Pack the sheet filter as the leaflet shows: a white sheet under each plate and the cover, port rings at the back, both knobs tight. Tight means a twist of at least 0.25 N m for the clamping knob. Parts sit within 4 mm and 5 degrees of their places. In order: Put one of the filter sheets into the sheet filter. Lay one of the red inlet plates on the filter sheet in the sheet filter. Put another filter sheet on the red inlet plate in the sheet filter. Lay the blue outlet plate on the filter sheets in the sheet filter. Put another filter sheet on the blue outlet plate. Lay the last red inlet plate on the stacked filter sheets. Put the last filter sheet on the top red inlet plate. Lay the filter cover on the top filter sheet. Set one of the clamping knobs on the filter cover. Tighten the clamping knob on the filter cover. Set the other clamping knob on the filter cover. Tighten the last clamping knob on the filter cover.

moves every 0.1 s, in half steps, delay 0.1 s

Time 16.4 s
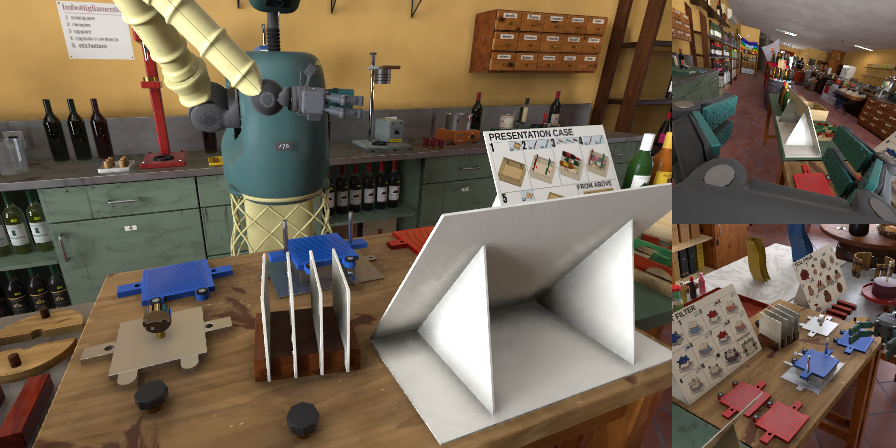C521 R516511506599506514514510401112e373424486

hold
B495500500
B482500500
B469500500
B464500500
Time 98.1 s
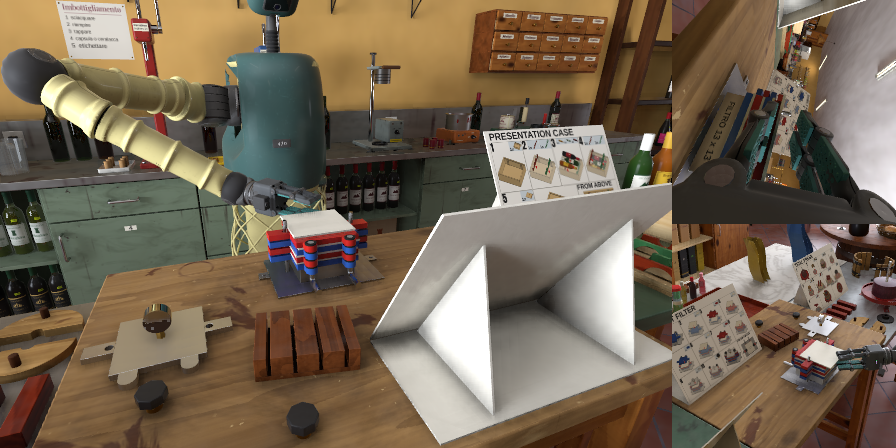C521 R485567459587505451502400494028e337496472

R488498536
R490490528
R497484510
R505488487
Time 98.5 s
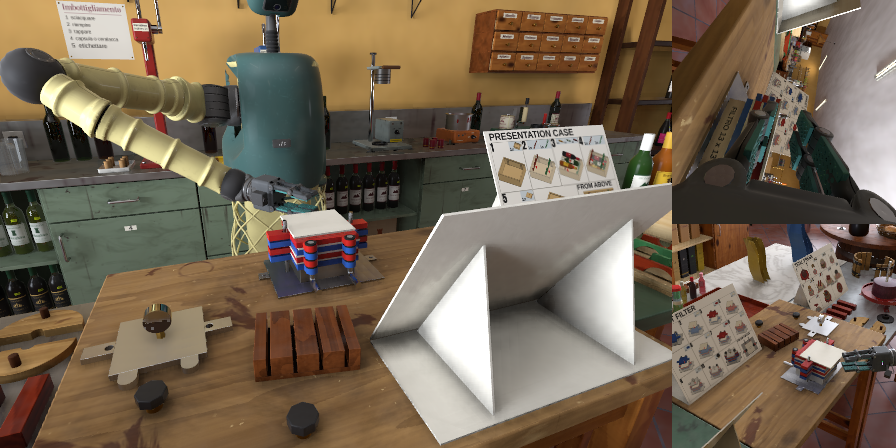C521 R483565464587505451502400494028e335496473

R509496473
R510500472
R508500480
R507500483
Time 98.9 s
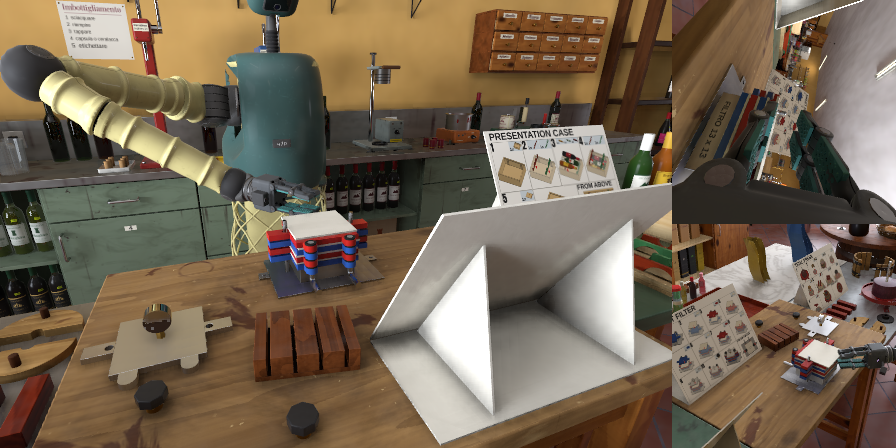C521 R485565459587505451502400494028e336495473

R505500487
hold
R501500498
hold
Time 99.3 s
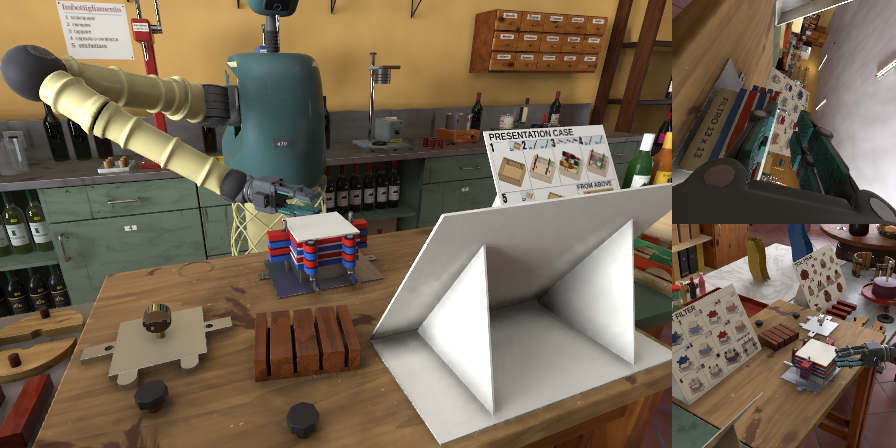C521 R485565457587505451502400494028e336495473

hold
R492488519503502499500
R486476531505504498500
R484464505512512495500
R487458464521518491500
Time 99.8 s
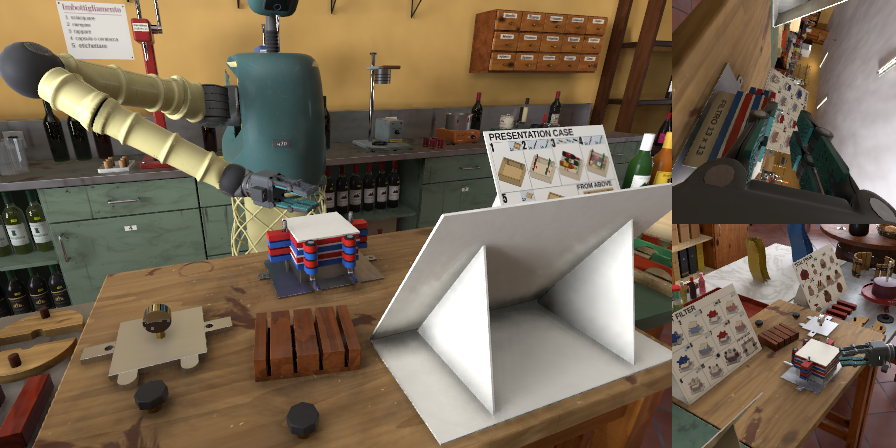C521 R483561460586506449501400491028e335493474

R492458437526522489500
R493458428529524488500
R493456427529524488500
R493458427526524489500
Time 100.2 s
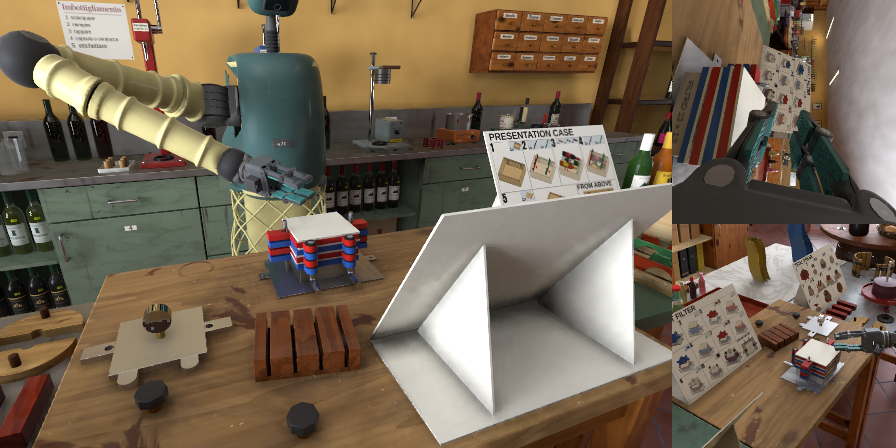C521 R481552447577510437489405472028e332487476

R491462427526524489500
R488468428529524488500
R483474430529524488500
R481480433526524489504
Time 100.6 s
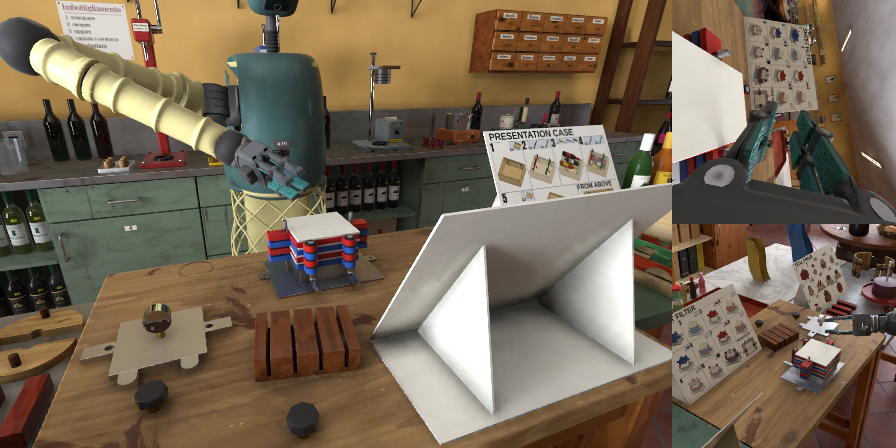C521 R478544431567518427474414455028e333481478

R477486436526524489500
R474494437529524488504
R469500439529524488500
R465506441526524489503
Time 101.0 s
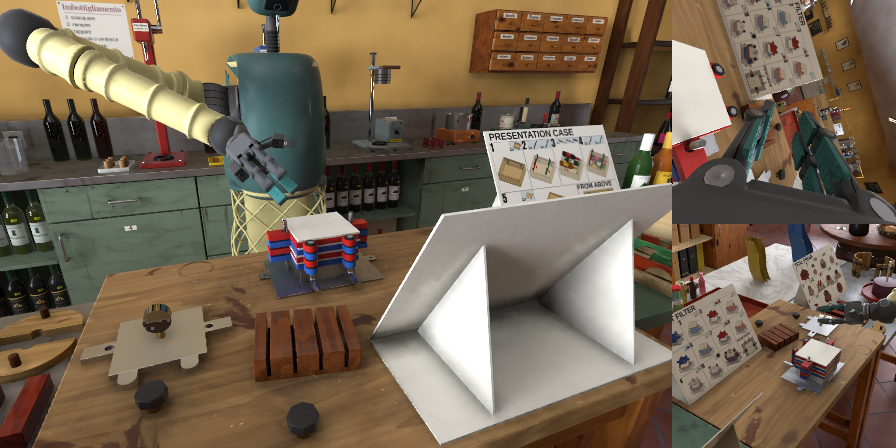C521 R473542417555528422458428445034e333477480

R462512444526524489500
R459518445528524490503
R456524445529524488500
R455528449529522488504
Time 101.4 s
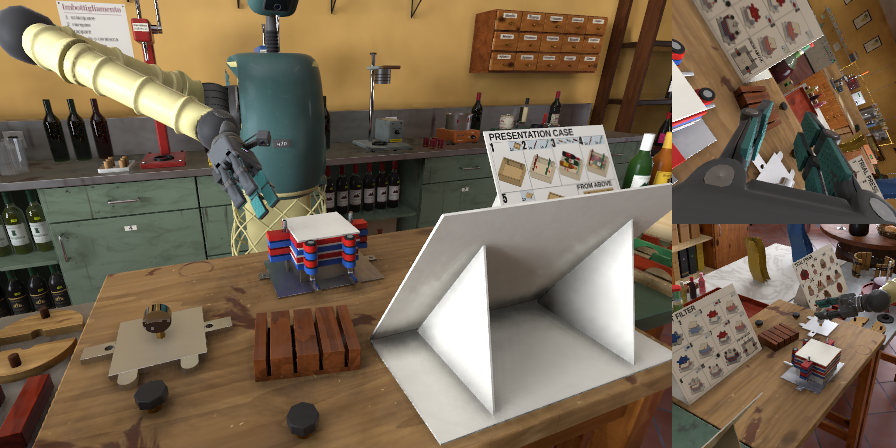C521 R464545404545540420442445440040e332475481

R452530450528524490500
R450530449526524489504
R452530450526524489500
R452532450528524490503
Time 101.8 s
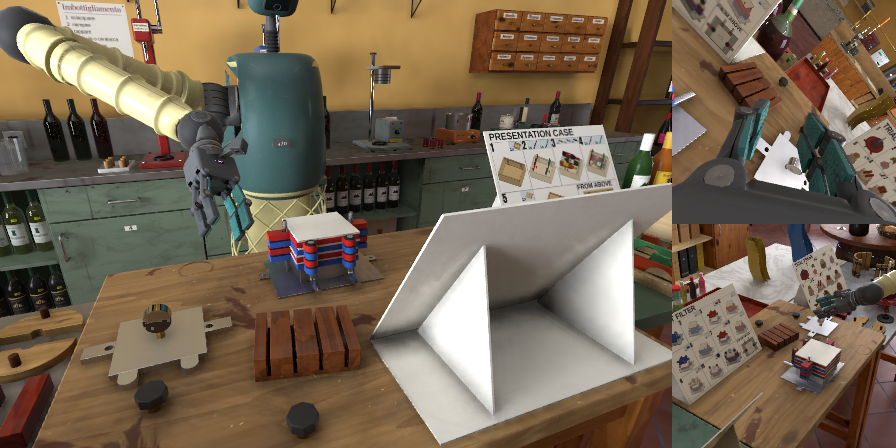C521 R453552393535553423427463442049e331475481

R452532450529522488500
R452532450527522487504
R452530450526524489500
R454530451528524490500
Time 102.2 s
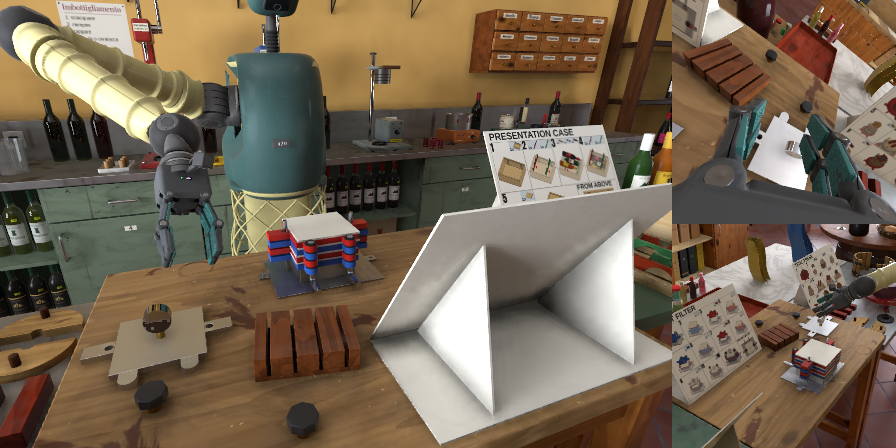C521 R443559382528565430415483450056e332475481

R458528455525522491503
R461524462523518492504
R472518472517514493500
R482510482509508496500
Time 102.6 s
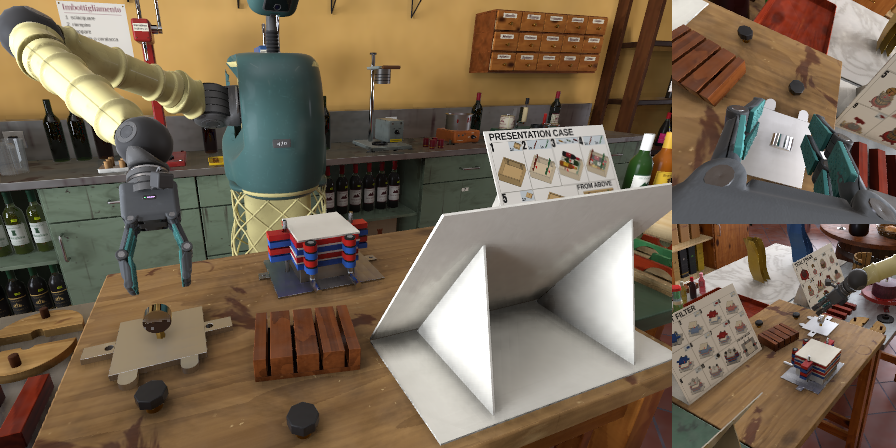C521 R434565372524575439408498461060e335475479

R492504494504504500500
R498500499
R502498501500500500500
hold
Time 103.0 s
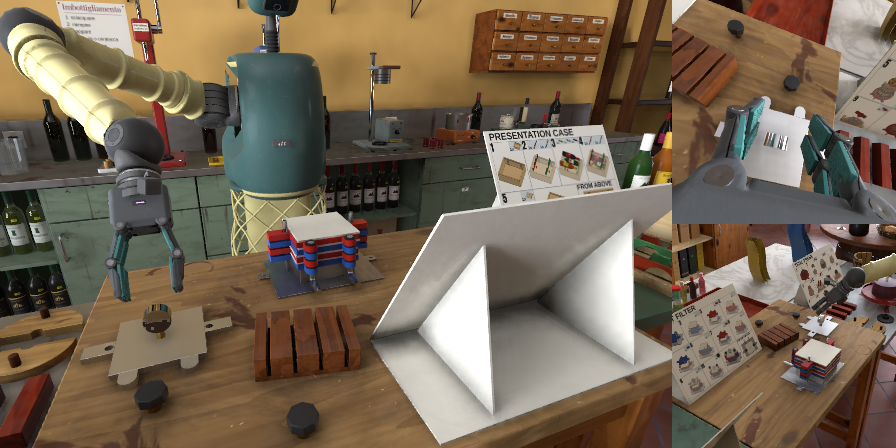C521 R432566371523577441407500464060e335476479

R500502500
R500516500
R502532501
R503542499
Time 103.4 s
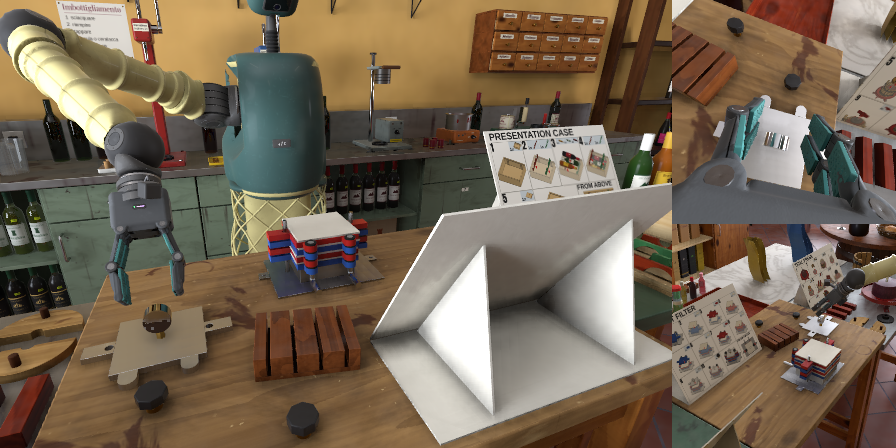C521 R432569371523577441407500463060e335477478

R501546498
R502540501
R502530501
R501516503
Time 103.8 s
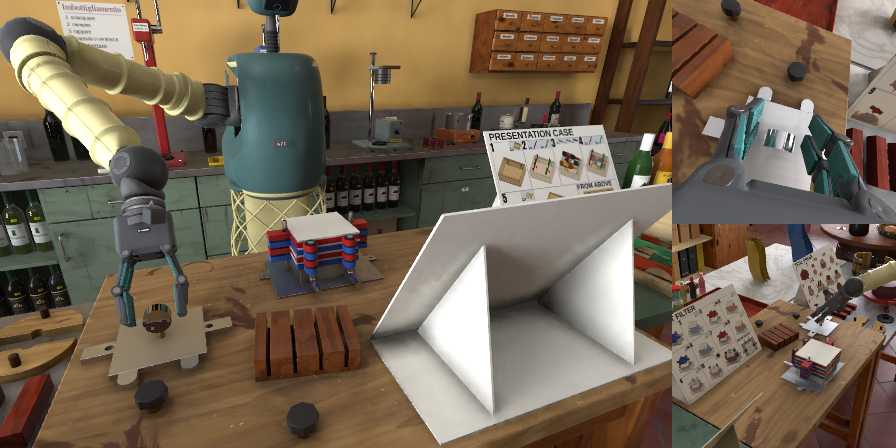C521 R432578370523577441407500464060e337481476

hold
hold
R502498501500500500460
R502500501500500500460
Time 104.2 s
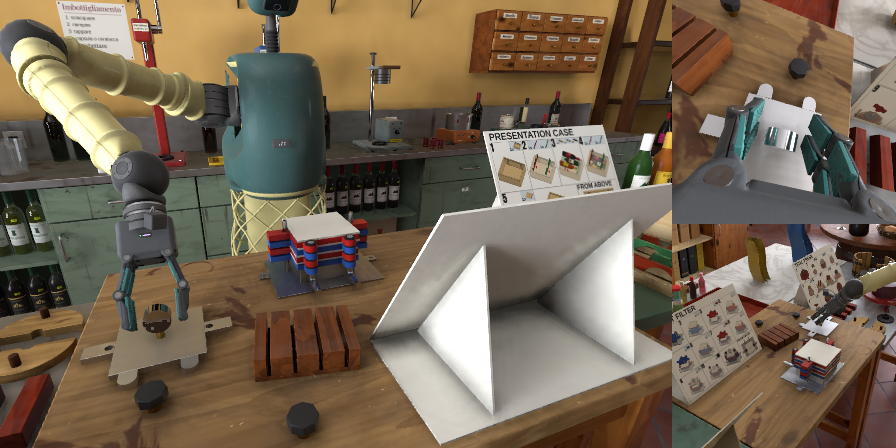C521 R432579370523577441407500463059e337482476

R500500500500500500460
R502500501500500500461
hold
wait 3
R504476502
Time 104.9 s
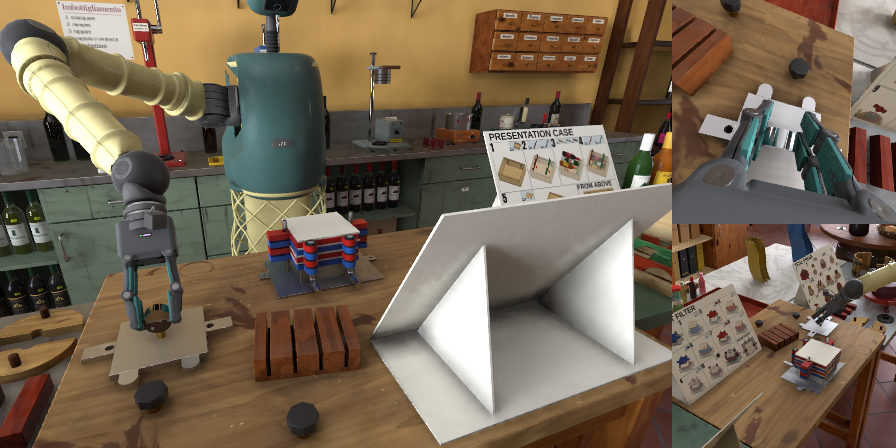C521 R432579370523577441407500463039e337482476

R508450506
R524424524
R542410545
R554410556499502502500
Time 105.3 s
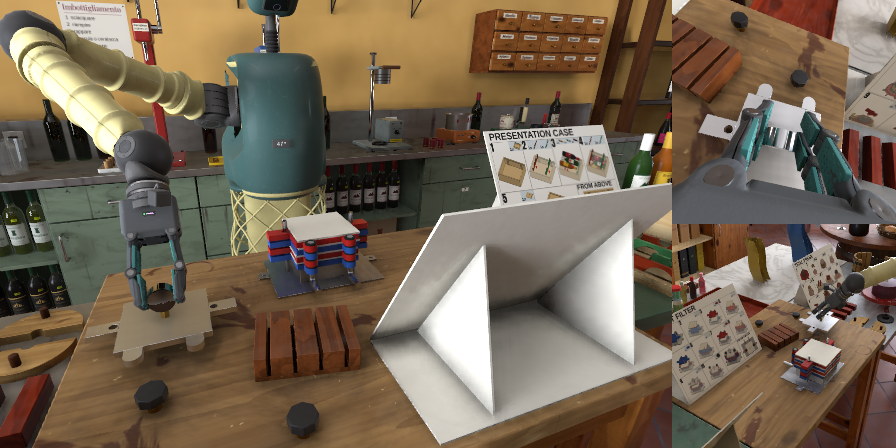C521 R435569374523577441407500464039e337478477

R558416558e511456513
R560420558e511460513
R559422560e516456513
R562428567499502497500e523452512
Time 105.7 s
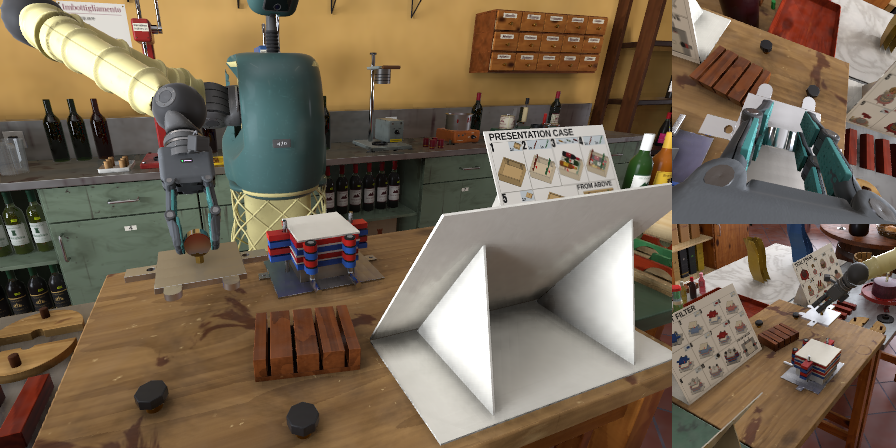C521 R448551386522577441407499464039e339467481

R569436570e531454510
R575450573500500500500
R575464576
R578480579500502500500
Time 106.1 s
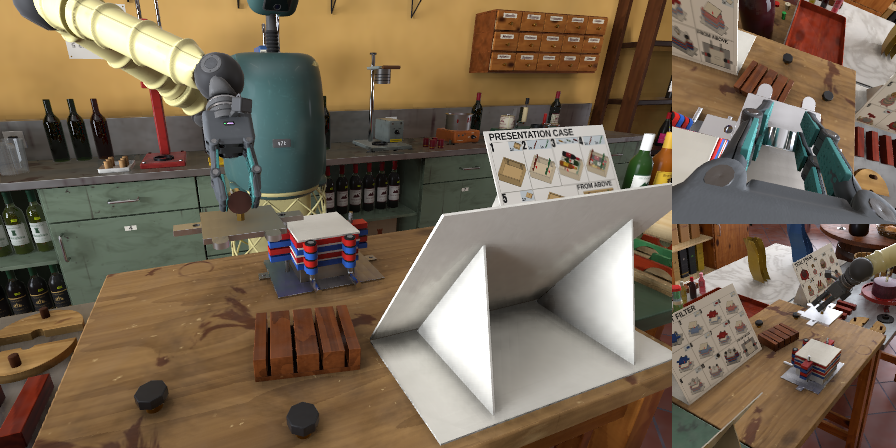C521 R463540401522577441406500465039e345458483

R579494582
R577510581
R574518578
R570526573500500500500
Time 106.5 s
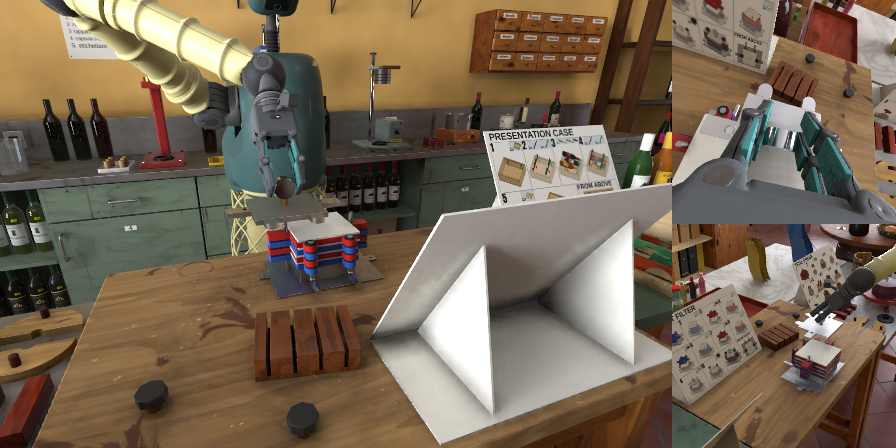C521 R479541418521577440406500466039e358451482

R563526565
R546520549
R530510534500500500500
R513504518
